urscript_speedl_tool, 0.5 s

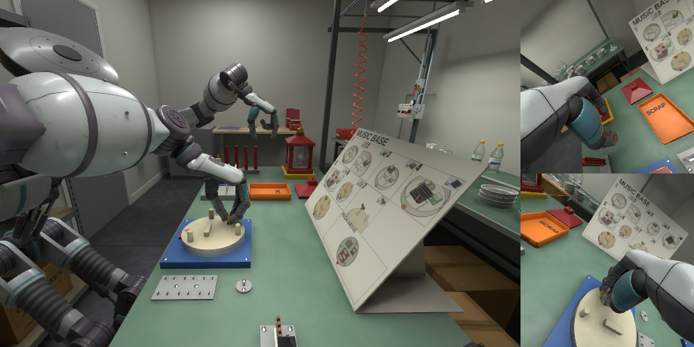R -76 286 537, 7 100 0, 100 -7 5, 0, tips 21 47 152, 34 67 154, 9 67 154. L 16 148 950, 1 100 0, -100 1 -3, 31, tips 21 -22 153, 22 -93 155, 9 -54 93. Camera 346, 0 31 95, 100 -1 0

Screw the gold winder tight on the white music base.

speedl(in_tool([-0.001, 0.000, 0.003, 0.00, -0.06, 0.81]), a=5) # right
rq_move(255) # right
set_thumb([0.000, 0.000, 0.000]) # right
set_index([-0.002, -0.003, -0.003]) # right
set_middle([0.000, 0.000, 0.000]) # right
speedl(in_tool([0.000, 0.000, 0.000, 0.00, 0.00, 0.00]), a=5) # left
rq_move(190) # left
set_thumb([0.000, 0.000, 0.000]) # left
set_index([0.000, 0.000, 0.000]) # left
set_middle([0.000, 0.000, 0.000]) # left
